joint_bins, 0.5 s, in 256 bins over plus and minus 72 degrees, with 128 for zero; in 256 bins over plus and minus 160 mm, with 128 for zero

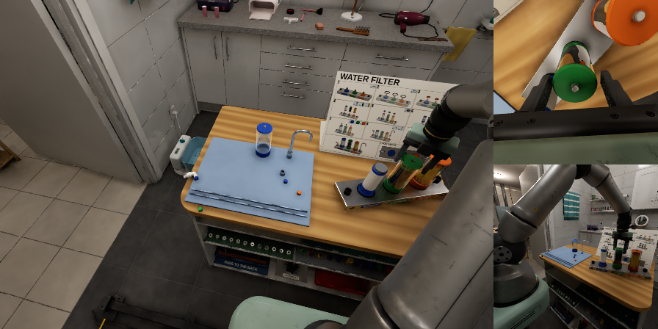R joints 26 36 6 87 -4 57 -173, 576 -215 155, 0 0 -100, -43 -90 0, 67. Torso joints 506. Base. Camera 7 167 713, 63 14 -77, 22 -98 0

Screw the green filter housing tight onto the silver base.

128 128 128 128 128 128 128 112 128 128 128 128
